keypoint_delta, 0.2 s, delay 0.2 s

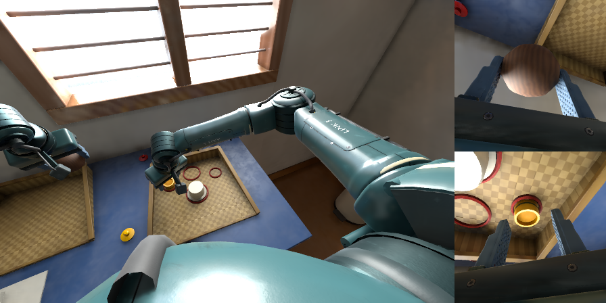R -197 470 325, -25 95 20, -65 -1 -76, 51. L -444 353 314, -29 86 41, -80 1 -60, 65. Base. Camera 538, 0 71 70, 100 0 0

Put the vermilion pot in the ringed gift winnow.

R536485430551506487509507506 L570505499512501518507501497 B500500500
